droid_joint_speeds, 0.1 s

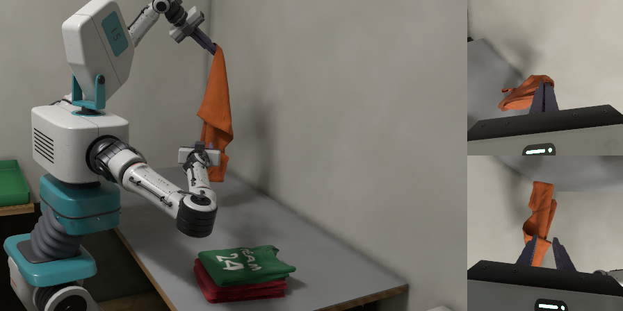R joints 32 78 -36 144 27 -13 54, 438 -97 310, 65 76 -2, -76 65 0, 40. L joints 133 9 -66 56 74 -97 96, 568 49 623, 80 -13 -59, 41 -60 69, 3. Torso joints 317. Base. Camera -509 -1384 725, 62 74 -27, 78 -63 8

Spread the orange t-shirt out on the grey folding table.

[0.00, 0.00, 0.00, 0.00, 0.00, 0.00, 0.00, 0.69, -0.02, -0.01, 0.05, -0.03, -0.03, -0.02, 0.43, 1.00, 0.000, 0.000, 0.000, 0.00]
